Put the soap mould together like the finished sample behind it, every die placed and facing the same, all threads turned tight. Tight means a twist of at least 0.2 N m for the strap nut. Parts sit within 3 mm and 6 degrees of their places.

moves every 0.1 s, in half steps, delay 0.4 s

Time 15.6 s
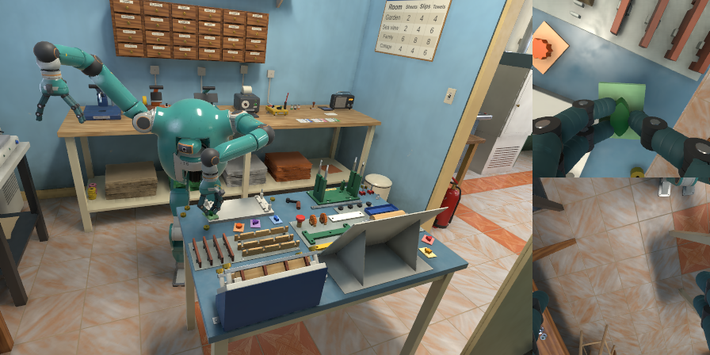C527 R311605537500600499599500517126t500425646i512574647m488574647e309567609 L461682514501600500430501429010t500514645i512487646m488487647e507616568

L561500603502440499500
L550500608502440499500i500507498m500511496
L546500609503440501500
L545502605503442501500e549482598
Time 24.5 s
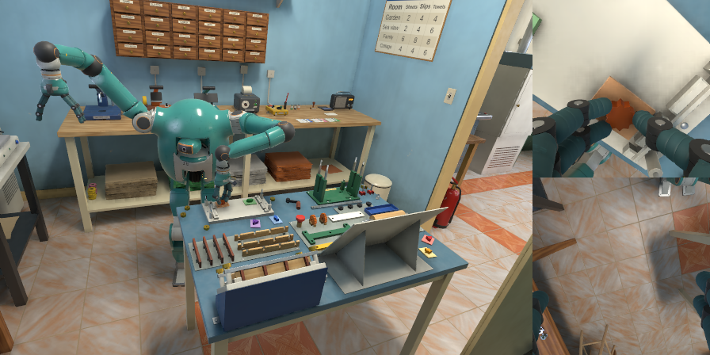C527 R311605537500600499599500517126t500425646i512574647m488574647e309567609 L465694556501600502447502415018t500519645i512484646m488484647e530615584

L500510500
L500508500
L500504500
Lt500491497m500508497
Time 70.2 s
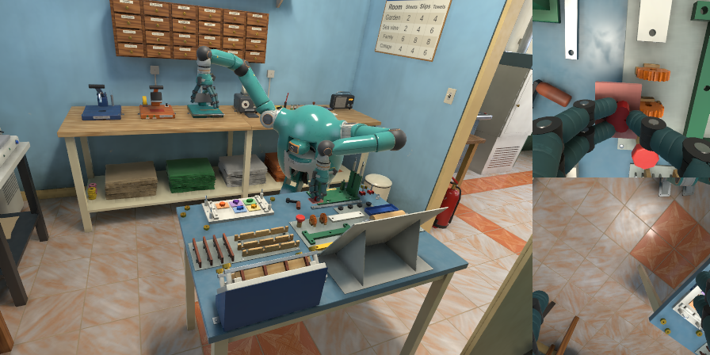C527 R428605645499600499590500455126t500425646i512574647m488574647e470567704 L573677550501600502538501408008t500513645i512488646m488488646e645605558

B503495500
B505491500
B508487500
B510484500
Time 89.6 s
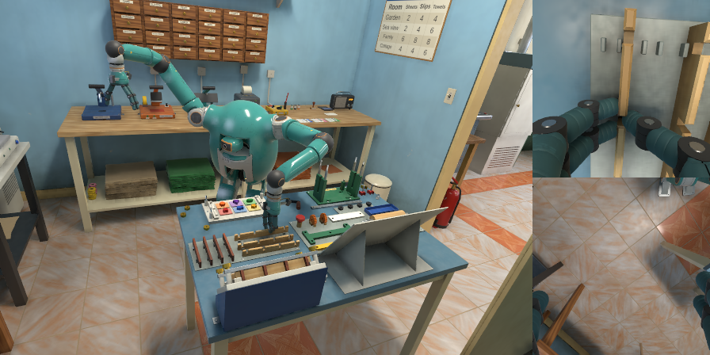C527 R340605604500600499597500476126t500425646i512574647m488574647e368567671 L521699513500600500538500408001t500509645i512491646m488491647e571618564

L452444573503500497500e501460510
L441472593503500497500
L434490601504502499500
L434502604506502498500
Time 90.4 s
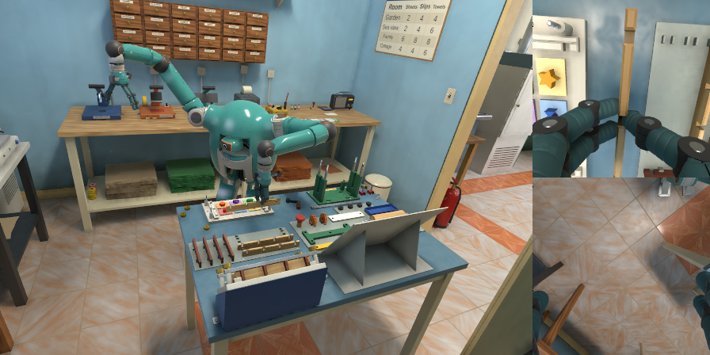C527 R340605604500600499597500476126t500425646i512574647m488574647e368567671 L508676533502600501538501407001t500509645i512492646m488491646e572606567

L478552535
L492554515
L498548504
L500526500501500502500
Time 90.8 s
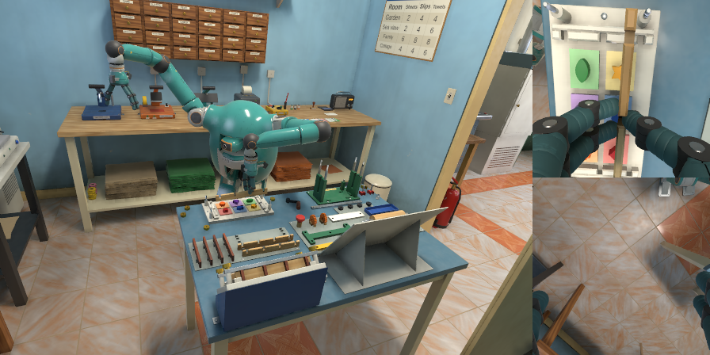C527 R340605604500600499597500476126t500425646i512574647m488574647e368567671 L495678554504600504538502407001t500509645i512492646m488491646e565605563

L500508500
hold
hold
L502506499503498503500
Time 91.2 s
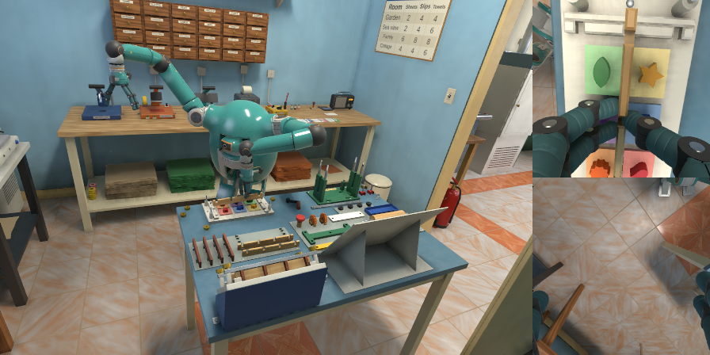C527 R340605604500600499597500476126t500425646i512574647m488574647e368567671 L492689559504600505538503407001t500509645i512492646m488491646e561610560

L502512499504496505500
L502516499
L500516500
L499514498
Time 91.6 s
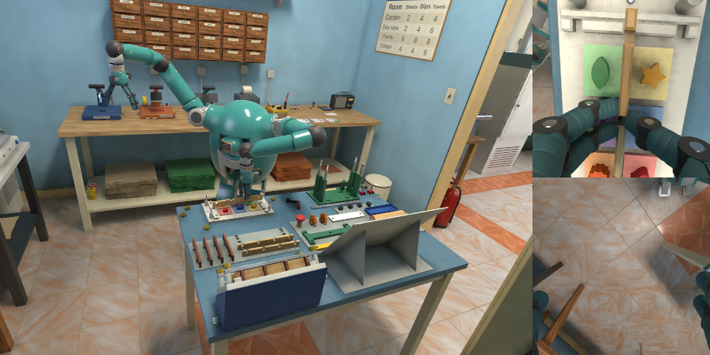C527 R340605604500600499597500476126t500425646i512574647m488574647e368567671 L492691559502600506538505408001t500509645i512492646m488491646e562611560

L499512498500500503500
L500514500500500506500
L503516500497500508500
L503510500
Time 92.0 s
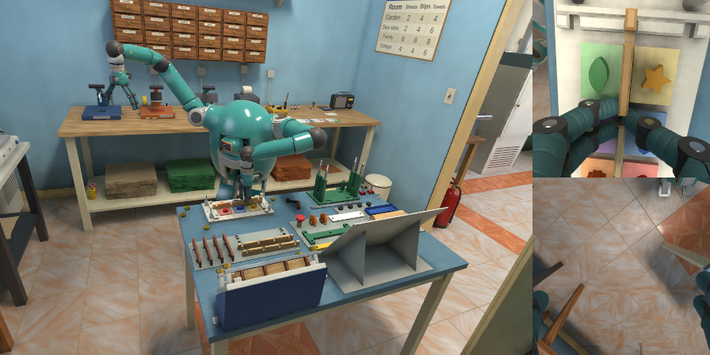C527 R340605604500600499597500476126t500425646i512574647m488574647e368567671 L492694559501600507539506408001t500509645i512492646m488491646e562613560

hold
L500504500
hold
Lt500486493i500512495m500513494
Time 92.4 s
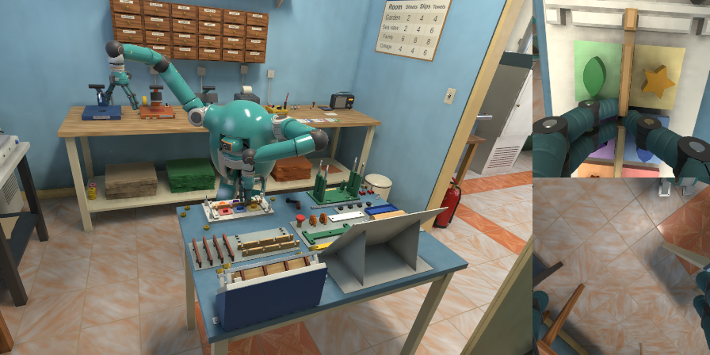C527 R340605604500600499597500476126t500425646i512574647m488574647e368567671 L492696559497600506539507408001t500509645i512492646m488491646e564614561

Lt500495498i500504498m500504498
Lt500501500i500499500m500499500
Lt500502500i500498500m500498500
Lt500503500i500497500m500497500
Lt500504500i500496500m500496500
Lt500505500i500495500m500495500
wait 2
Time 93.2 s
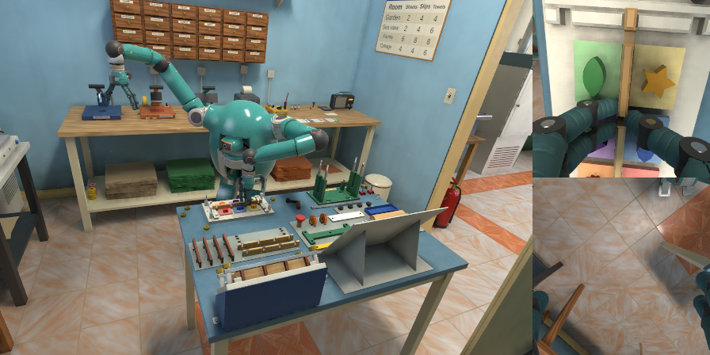C527 R340605604500600499597500476126t500425646i512574647m488574647e368567671 L492697559497600506539506408005t500512645i512490647m488489647e564615561

hold
L500496500
L500478500
L500458497t500503500i500497500m500497500
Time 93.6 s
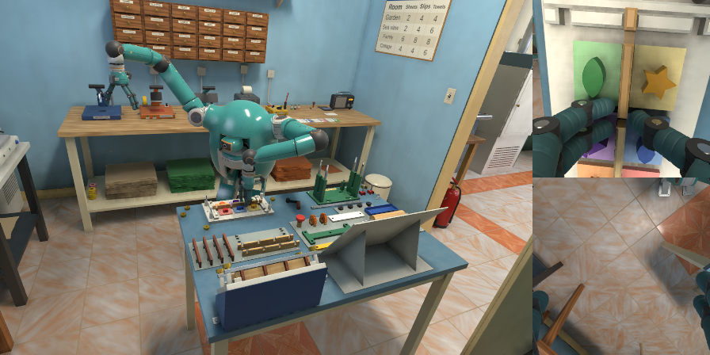C527 R340605604500600499597500476126t500425646i512574647m488574647e368567671 L492697559497600506539506408014t500516645i512486647m488485647e564615561

L504448483
L510450465m500498500e512472511
L516468442499500498500e505484506
L520490422e501496502
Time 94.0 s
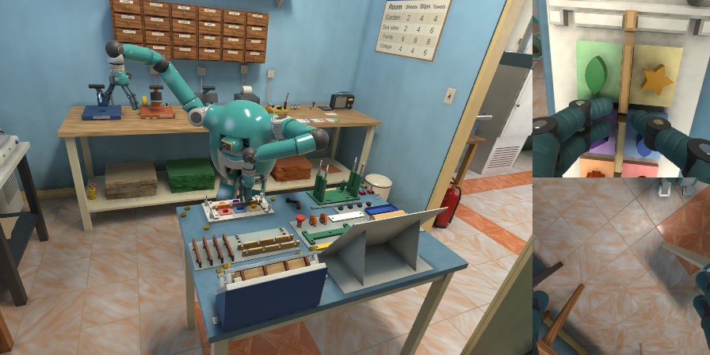C527 R340605604500600499597500476126t500425646i512574647m488574647e368567671 L492694559497600506539506408016t500517645i512484647m488484647e565614561

L522500415497502500500e499506498
L521500414496502498500
L522502415
L520500416496500498500
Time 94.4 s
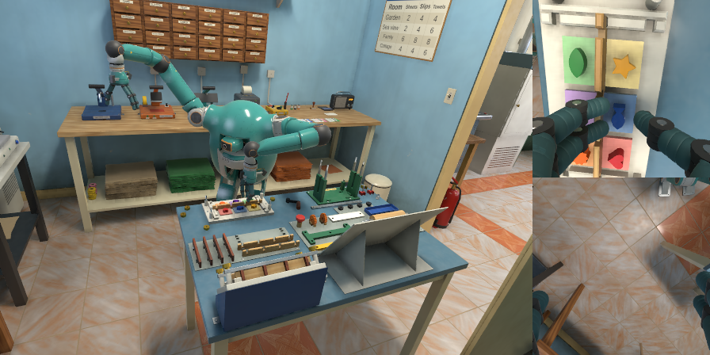C527 R340605604500600499597500476126t500425646i512574647m488574647e368567671 L494685549497600505539506408021t500520645i512482647m488482647e567609563

L520500416
L522500415496500498500
L522500415
L520500416496502498500
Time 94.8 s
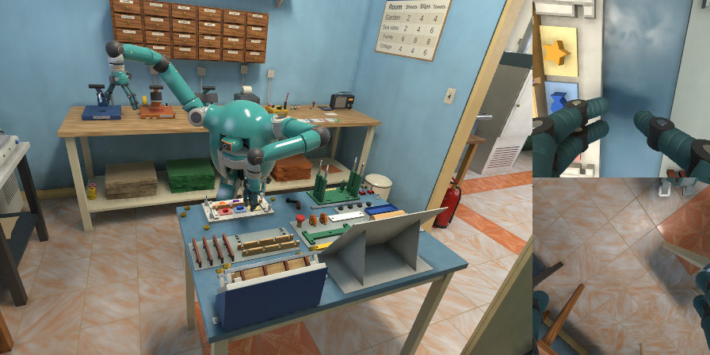C527 R340605604500600499597500476126t500425646i512574647m488574647e368567671 L499685530498600504538504408021t500520645i512482647m488482647e565611562

L522500415
L520500416497500497500
L517500430
L512500447496500498500
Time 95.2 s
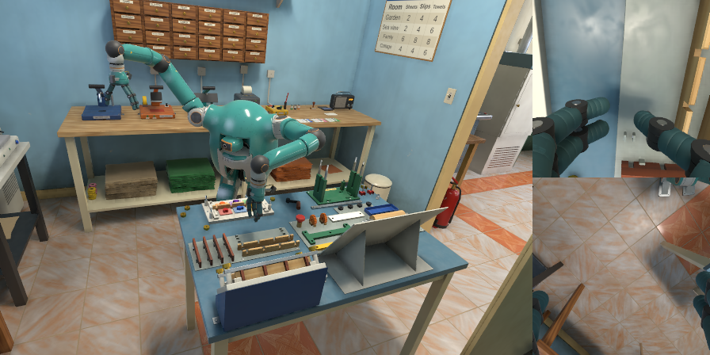C527 R340605604500600499597500476126t500425646i512574647m488574647e368567671 L504685511499600502538502407021t500520645i512482647m488482647e561614559

L508500469
hold
hold
hold
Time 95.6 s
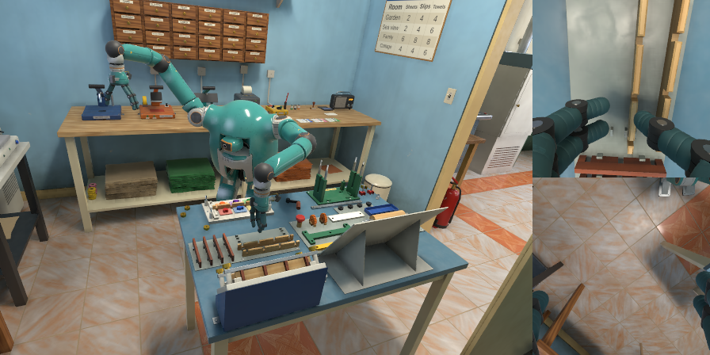C527 R340605604500600499597500476126t500425646i512574647m488574647e368567671 L508685495500600501537501407021t500520645i512482647m488482647e551617556

L501522502
L503546503
L503554503
L500546500t500497500i500504500m500505500
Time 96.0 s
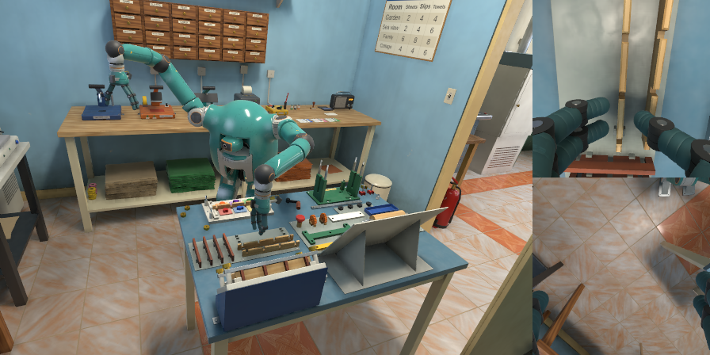C527 R340605604500600499597500476126t500425646i512574647m488574647e368567671 L509685493500600500537500407021t500520645i512482647m488482647e549618555

L500538500t500496500i500505500
L500526500t500496500i500505500m500505500
L500514500t500496500i500505500m500506500
L500504500t500496500i500505500m500506500
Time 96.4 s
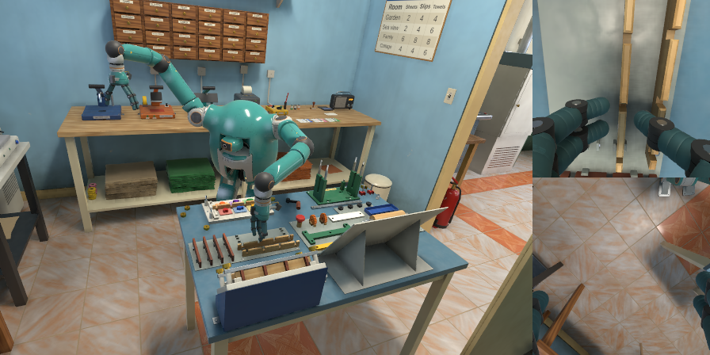C527 R340605604500600499597500476126t500425646i512574647m488574647e368567671 L509694493500600500537500407021t500520645i512482647m488482647e549622555

Lt500496500i500505500m500506500
Lt500496501i500505500m500506500
Lt500498501i500505500m500503500
Lt500499500i500501500m500502499
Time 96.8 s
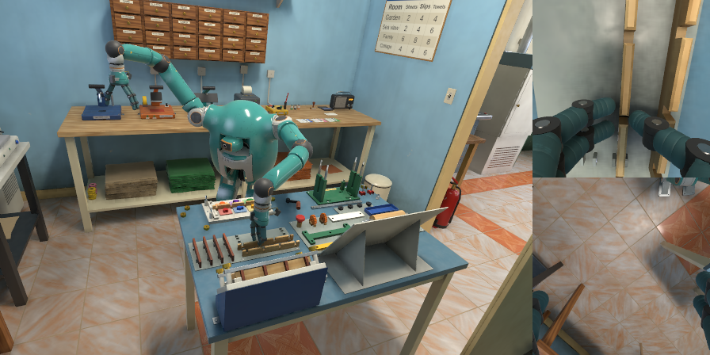C527 R340605604500600499597500476126t500425646i512574647m488574647e368567671 L509699493500600500537500407010t500515645i512487647m488488647e548625555

Lt500491495i500506497m500507496
Lt500483491i500511494m500513493
Lt500485493i500511495m500512495
Lt500496499i500503499m500503499
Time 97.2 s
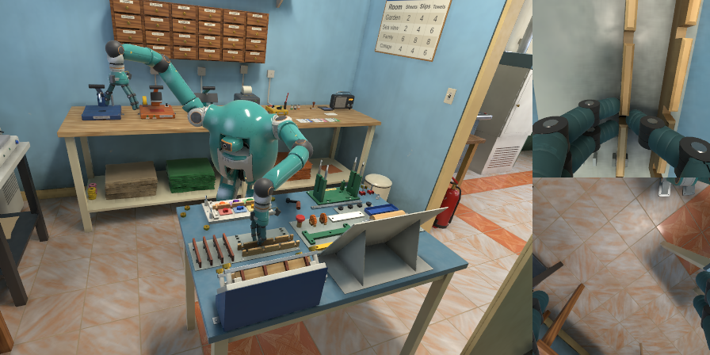C527 R340605604500600499597500476126t500425646i512574647m488574647e368567671 L509699493500600500537500407004t500513647i512492647m488492648e548625555

Lt500503501i500498501m500498501
Lt500504501i500497501m500497501
Lt500505500i500496500m500496500
Lt500505500i500495500m500495500
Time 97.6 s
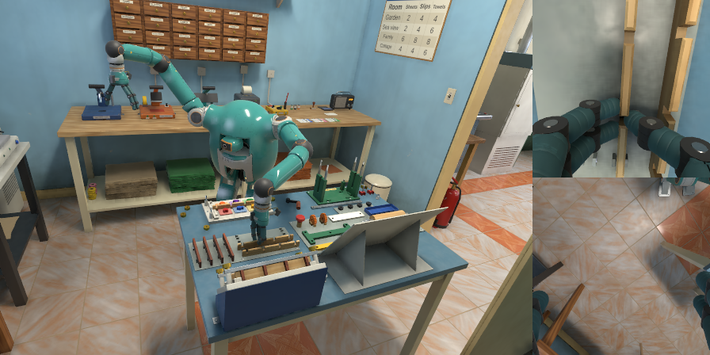C527 R340605604500600499597500476126t500425646i512574647m488574647e368567671 L509699493500600500537500407002t500512645i512492646m488492647e548625555

Lt500506500i500491500m500491500
Lt500504500m500492500
Lt500502500
hold
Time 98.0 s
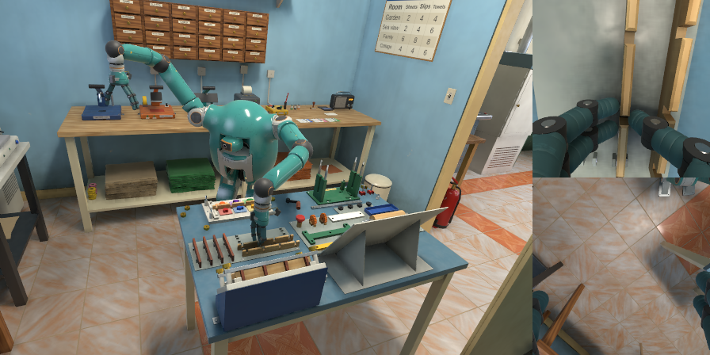C527 R340605604500600499597500476126t500425646i512574647m488574647e368567671 L509699493500600500537500407011t500517646i512489647m488489647e548625555

L500498500m500500499
L500484500
L499466498t500499500
L499454498i500500499
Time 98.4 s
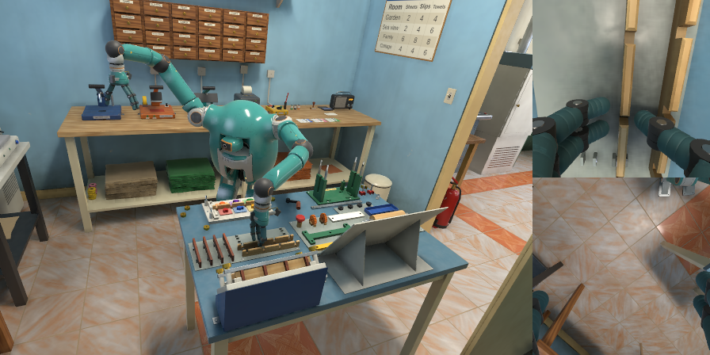C527 R340605604500600499597500476126t500425646i512574647m488574647e368567671 L509699493500600500537500407022t500520646i512481647m488481647e548625555

L499452498
L499456498
L500464500e498476501
L500480500
